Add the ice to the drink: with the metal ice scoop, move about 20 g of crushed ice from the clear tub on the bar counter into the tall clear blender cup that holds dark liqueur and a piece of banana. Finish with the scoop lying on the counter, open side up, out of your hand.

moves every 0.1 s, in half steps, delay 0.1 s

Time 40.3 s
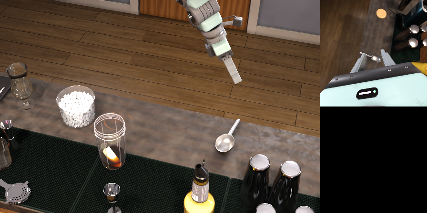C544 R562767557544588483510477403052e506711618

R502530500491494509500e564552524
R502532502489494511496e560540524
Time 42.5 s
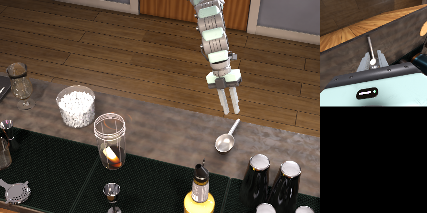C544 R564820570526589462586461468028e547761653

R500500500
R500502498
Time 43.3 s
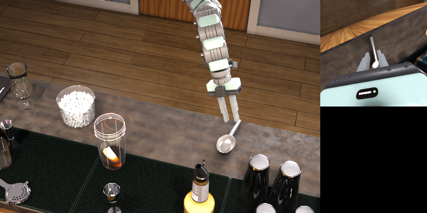C544 R565828567525589462586462467028e544764650

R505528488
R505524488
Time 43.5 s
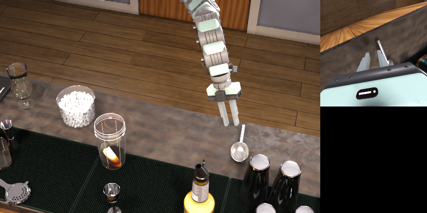C544 R565832565525589462586461467028e542765649

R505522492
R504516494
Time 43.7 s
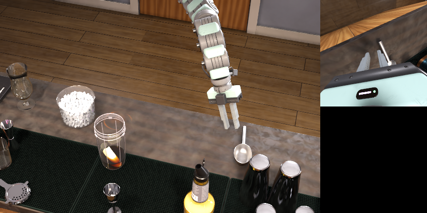C544 R566834564525589462586462467028e541766647

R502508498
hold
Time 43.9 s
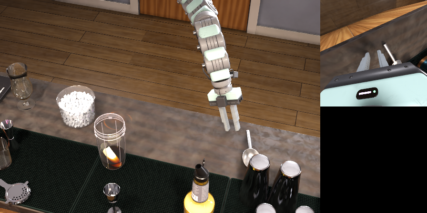C544 R566836564525589462586461467028e540767647

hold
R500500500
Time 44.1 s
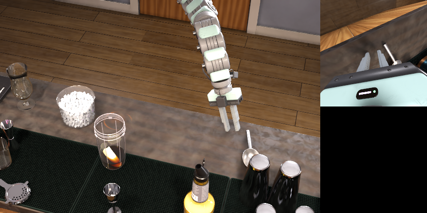C544 R566836564526589462586461467028e540767647

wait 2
R498486504
R496470506500496500500
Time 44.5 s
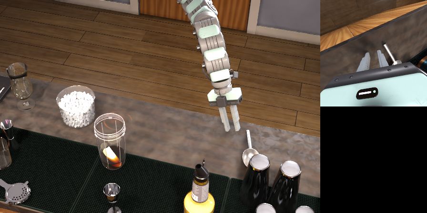C544 R566835564526589462586461467028e540767647

R502454500498488500500
R511448489498480502500
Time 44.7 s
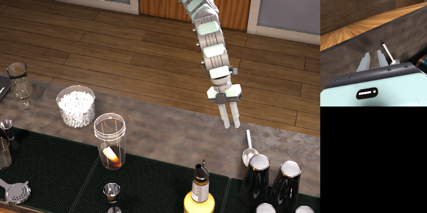C544 R565831565526589462587461469028e541766648

R524454472496470506500
R533470456493466509500
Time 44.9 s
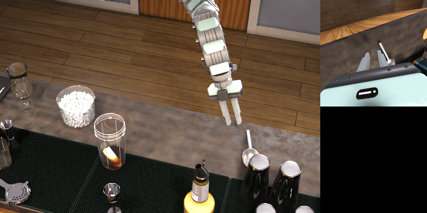C544 R567826563529589463589462477028e541763646

R537490449493468509500
R537506451492472507500
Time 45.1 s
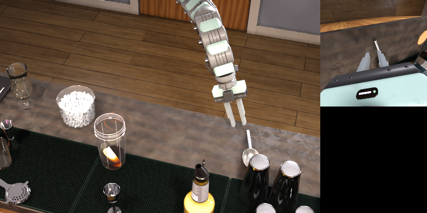C544 R571824558530588464593464490028e539760640

R527524460494482504500
R522538472
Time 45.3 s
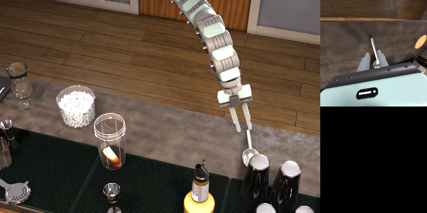C544 R575825553530589465594467499028e536756633

R517540481498496498500
R513534485
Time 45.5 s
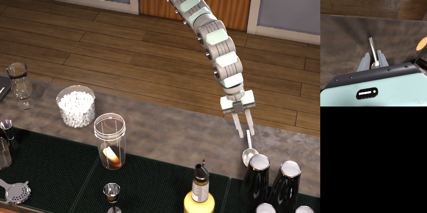C544 R577830551531589465595468501028e534754627

R509528489
R509522491
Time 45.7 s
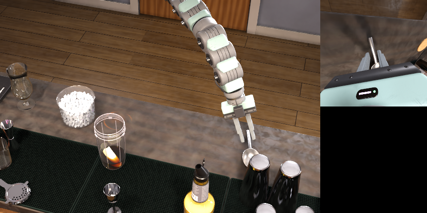C544 R578833549531588465595467502028e532752623

R503512492500502500500
hold
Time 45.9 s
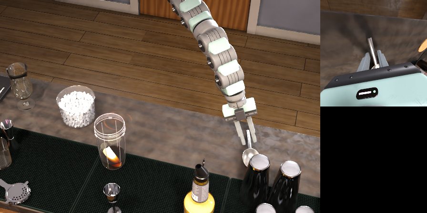C544 R579835548531588465594467502028e532751620

hold
hold
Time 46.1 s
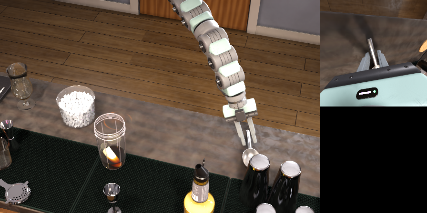C544 R579836548531589465595467501028e532750620

hold
hold
R500500500500500500472
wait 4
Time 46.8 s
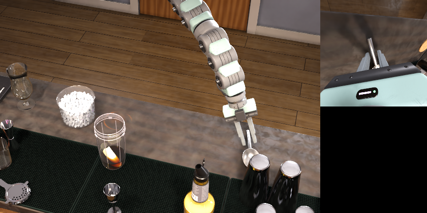C544 R579836548531588465594467501028e532750620

hold
hold
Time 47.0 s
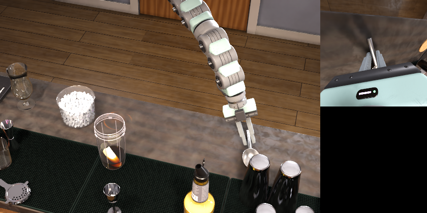C544 R579836548531588465594467501015e532750620

hold
hold
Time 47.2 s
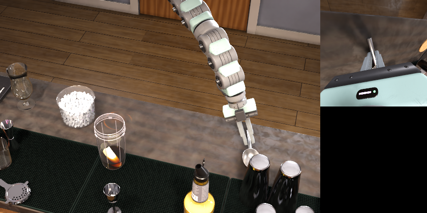C544 R579836548531588465594467501014e532750620

Re504510506
Re511524511
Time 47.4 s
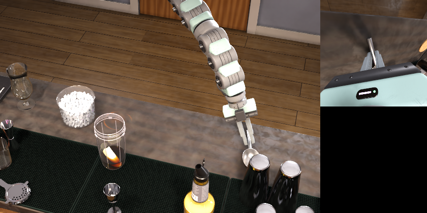C544 R579836548531588465594467501014e532750620

Re513530517
Re513528519
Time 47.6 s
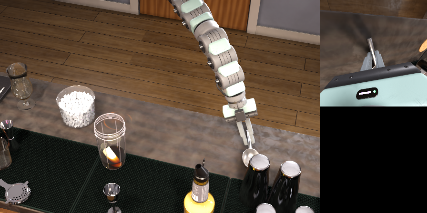C544 R579836548531589466594467501014e533752621

Re513524513
Re511516507
